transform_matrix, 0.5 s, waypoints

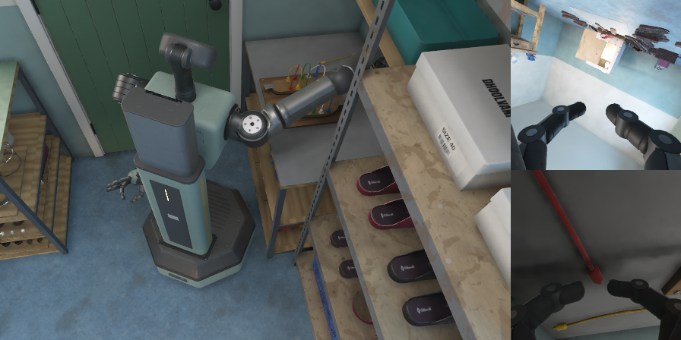R 679 -535 798, 29 31 -91, -59 80 9, 22, tips 0 -20 129, 23 102 129, 0 19 131, -23 103 129. L -82 305 407, -99 -9 -7, 11 -95 -30, 21, tips 0 20 145, 23 -101 130, 0 -19 147, -23 -102 129. Base. Camera -757 -494 2089, 52 15 -84, 34 -94 4
right matrix: -0.755 -0.589 0.289 0.679 -0.508 0.804 0.310 -0.535 -0.414 0.087 -0.906 0.798; gripper: 0.022; thumb: 0.000 -0.020 0.129; index: 0.023 0.102 0.129; middle: 0.000 0.019 0.131; ring: -0.023 0.103 0.129
left matrix: 0.035 0.106 -0.994 -0.082 0.305 -0.948 -0.091 0.305 -0.952 -0.300 -0.065 0.407; gripper: 0.021; thumb: 0.000 0.020 0.145; index: 0.023 -0.101 0.130; middle: 0.000 -0.019 0.147; ring: -0.023 -0.102 0.129
base: 0.000 0.000 0.000

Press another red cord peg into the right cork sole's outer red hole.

right matrix: -0.755 -0.589 0.289 0.678 -0.508 0.804 0.309 -0.535 -0.414 0.087 -0.906 0.785; thumb: 0.000 -0.021 0.129; ring: -0.023 0.103 0.128
left matrix: 0.035 0.106 -0.994 -0.082 0.304 -0.948 -0.091 0.305 -0.952 -0.299 -0.066 0.407; index: 0.023 -0.103 0.129; middle: 0.000 -0.018 0.147
